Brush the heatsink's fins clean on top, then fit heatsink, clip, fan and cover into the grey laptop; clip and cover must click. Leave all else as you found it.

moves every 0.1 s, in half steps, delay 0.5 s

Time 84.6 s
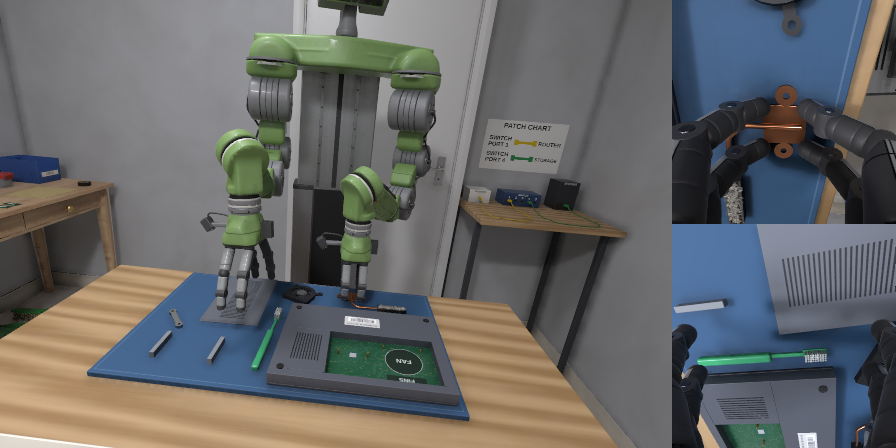C517 R466582404503600493501507600126t518426647i518574647m482574647r482426647e459542482 L520598435500600500501500600019t518517646i518482646m482481646r482520646e552558501

R498502484506438511500e506492474
R499502482506438511500
R499502482508440512500
R499502482508440512500
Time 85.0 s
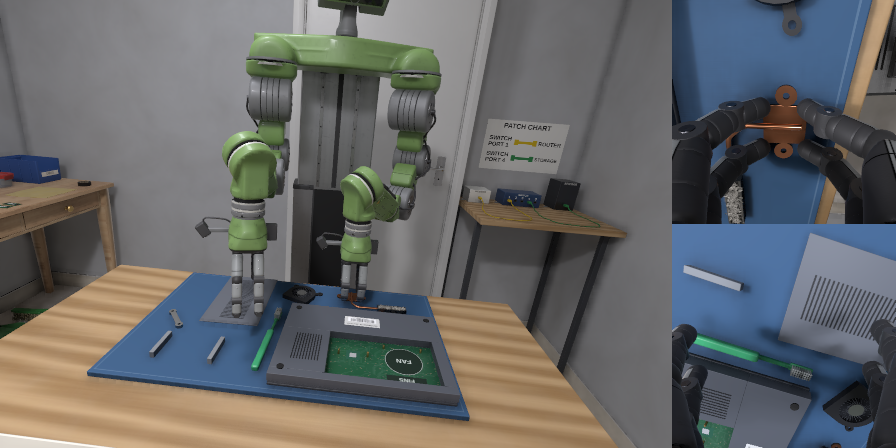C517 R466583401496600496458502591126t518426647i518574647m482574647r482426647e460540478 L520598435500600500501500600019t518517646i518482646m482481646r482520646e552558502

R499502482511438511500
R500500483511438509500
R500500483511442509500
R498502484511446509500
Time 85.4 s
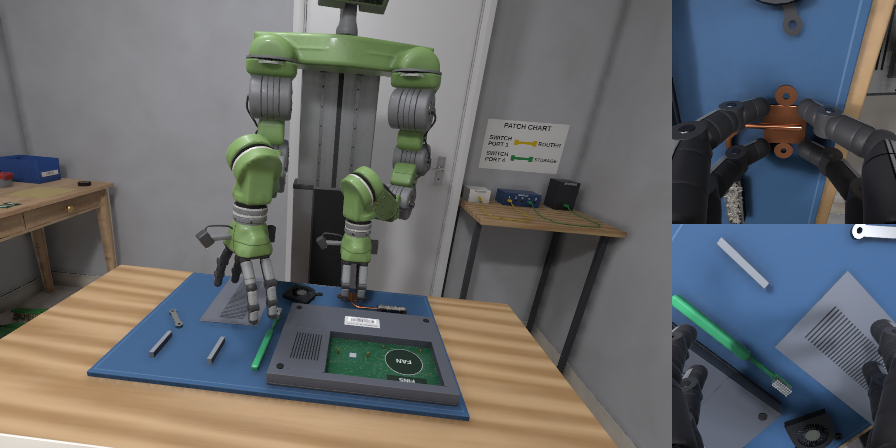C517 R465584397489599499424493564126t518426647i518574647m482574647r482426647e462537473 L520598435500600500501500600019t518517646i518482646m482481646r482520646e552558502

R499500487509460506500
R499500491506474502500
R501498498502488501500
hold
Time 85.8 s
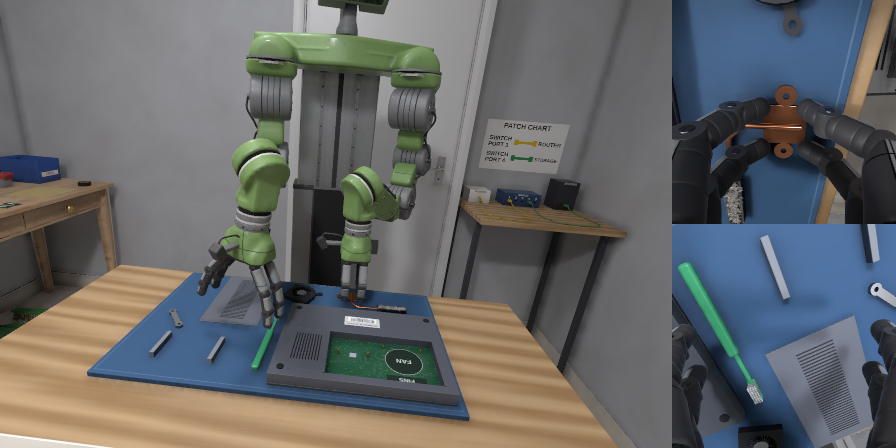C517 R465584393484599501406484530126t518426647i518574647m482574647r482426647e464533468 L520598435500600500501500600019t518517646i518482646m482481646r482520646e552558502

hold
R499500502500500500500
hold
R500502500
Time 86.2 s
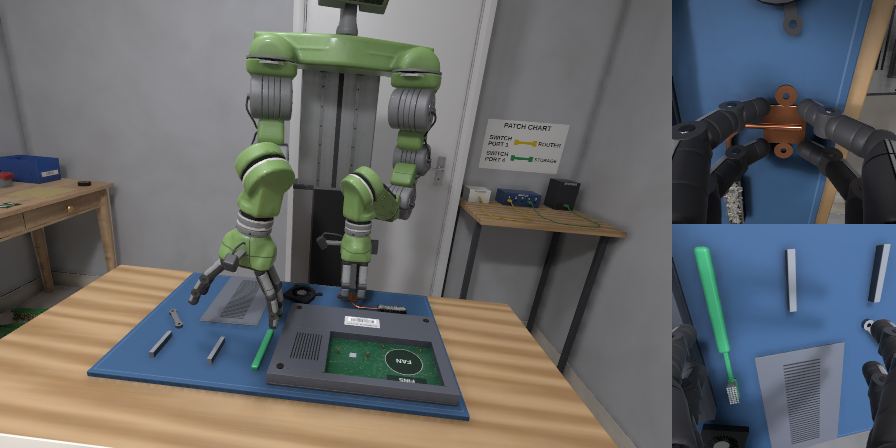C517 R464584391480598502402480508126t518426647i518574647m482574647r482426647e464531466 L520598435500600500501500600019t518517646i518482646m482481646r482520646e552558502

R502512501
R501524503
R500534504
R499536502
R499532502
